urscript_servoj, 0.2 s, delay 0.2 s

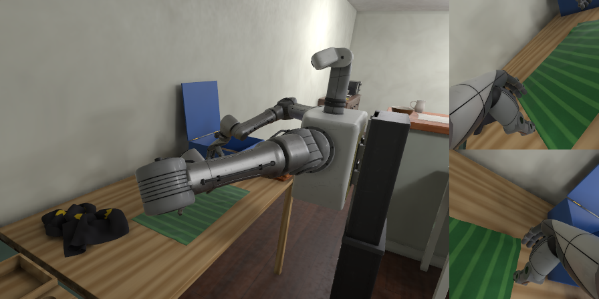R joints 68 65 -82 120 55 -73 95, 607 -238 878, -23 9 -97, 93 -28 -25, 64, tips 12 11 134, 24 91 136, 7 91 135, -11 92 132. L joints 52 79 -80 142 25 -59 78, 502 237 888, 1 0 -100, -96 29 -1, 65, tips 12 -10 134, 25 -92 136, 7 -92 135, -11 -92 131. Torso joints 691. Base. Camera -95 1010 1426, 44 -84 -31, -87 -49 7
servoj([1.1913, 1.1376, -1.4271, 2.0998, 0.9649, -1.2780, 1.6559]) # right
rq_move(97) # right
set_thumb([0.012, 0.011, 0.134]) # right
set_index([0.024, 0.091, 0.136]) # right
set_middle([0.007, 0.091, 0.135]) # right
set_ring([-0.011, 0.092, 0.132]) # right
servoj([0.9082, 1.3861, -1.3913, 2.4844, 0.4392, -1.0286, 1.3643]) # left
rq_move(94) # left
set_thumb([0.012, -0.010, 0.134]) # left
set_index([0.025, -0.092, 0.136]) # left
set_middle([0.007, -0.092, 0.135]) # left
set_ring([-0.011, -0.092, 0.131]) # left
set_torso([0.691])
set_base([0.000, 0.000, 0.0000])

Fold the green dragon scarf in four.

servoj([1.2185, 1.2071, -1.4120, 2.2569, 0.9450, -1.2669, 1.5367]) # right
rq_move(96) # right
set_thumb([0.012, 0.010, 0.134]) # right
set_middle([0.007, 0.092, 0.135]) # right
servoj([1.1087, 1.3280, -1.3717, 2.3900, 0.7559, -1.0149, 1.1777]) # left
set_base([0.000, 0.000, 0.0001])
